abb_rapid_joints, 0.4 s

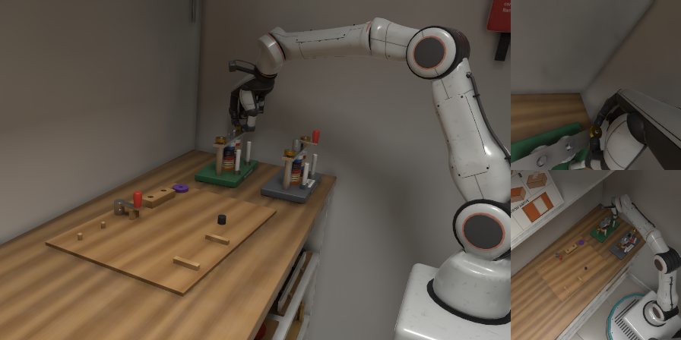R joints 15 23 77 -36 56 20, 743 -224 972, 0 -1 -100, 76 -65 1, 11, tips 22 43 154, 27 87 156, 9 64 89, -15 61 79, -31 59 72. Torso joints 363. Base. Camera 168 930 1276, 39 -87 -31, -90 -43 9
MoveAbsJ [15.0,22.9,76.7,-35.7,55.6,20.5], vmax, fine, tool0;
g_MoveTo 10.8;
Set_thumb [22.4,43.4,154.3];
Set_index [26.9,87.3,156.1];
Set_middle [8.8,63.7,88.6];
Set_ring [-14.6,60.9,79.5];
Set_little [-31.1,59.3,72.1];
Set_torso [362.5];
Set_base [0.0,0.0,0.0];

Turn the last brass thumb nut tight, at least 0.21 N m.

MoveAbsJ [14.9,23.1,76.4,-36.4,56.3,21.2], vmax, fine, tool0;
g_MoveTo 14.3;
Set_thumb [20.7,40.8,153.7];
Set_index [26.8,90.5,155.7];
Set_middle [8.8,63.7,88.5];
Set_ring [-14.5,60.6,79.5];
Set_little [-30.3,58.9,72.5];
